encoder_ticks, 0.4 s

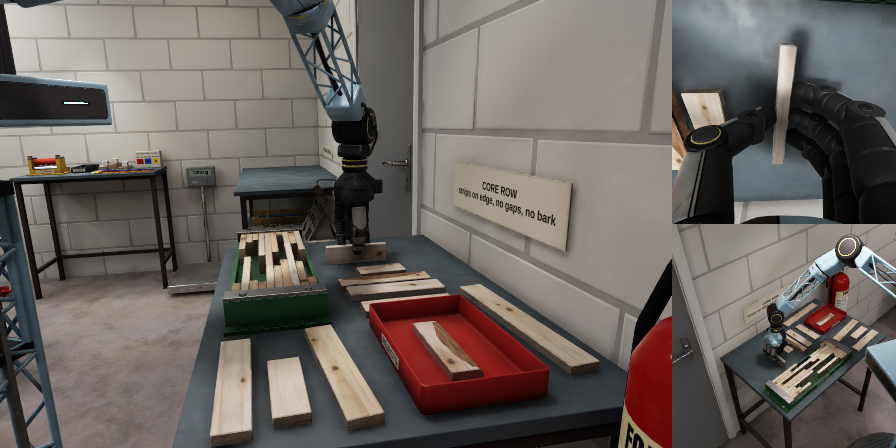R joints -12 75 43 87 -63 44 -34, 612 481 51, -2 5 -100, -42 91 5, 11, tips 0 -20 175, 30 15 178, 0 14 177, -30 13 177. Torso joints 709. Camera 855 -524 336, -27 94 -22, 96 27 -3
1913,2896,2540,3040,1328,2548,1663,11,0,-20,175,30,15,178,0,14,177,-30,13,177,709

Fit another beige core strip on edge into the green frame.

1919,2871,2548,3055,1344,2557,1665,0,0,-8,170,30,8,176,0,8,176,-30,7,175,709
